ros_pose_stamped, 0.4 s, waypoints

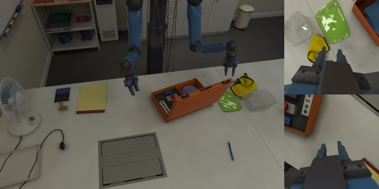R 487 -285 159, 22 22 -95, 71 -70 0, 39. L 460 433 196, 23 14 -96, -59 -76 -26, 39. Base. Camera 1446 -389 1182, -67 11 -74, 16 99 0
right_pose: {position: {x: 0.4866, y: -0.2854, z: 0.1593}, orientation: {x: -0.911, y: -0.381, z: -0.144, w: 0.060}}
right_gripper: {position: 0.0387}
left_pose: {position: {x: 0.4597, y: 0.4334, z: 0.1962}, orientation: {x: -0.935, y: 0.327, z: -0.089, w: 0.106}}
left_gripper: {position: 0.0386}
base: {forward: 0.0000, left: 0.0000, turn_left: 0.000}

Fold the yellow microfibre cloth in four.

right_pose: {position: {x: 0.4866, y: -0.2852, z: 0.1594}, orientation: {x: -0.911, y: -0.381, z: -0.144, w: 0.060}}
left_pose: {position: {x: 0.4372, y: 0.4677, z: 0.1929}, orientation: {x: -0.982, y: 0.139, z: -0.098, w: 0.088}}
left_gripper: {position: 0.0416}
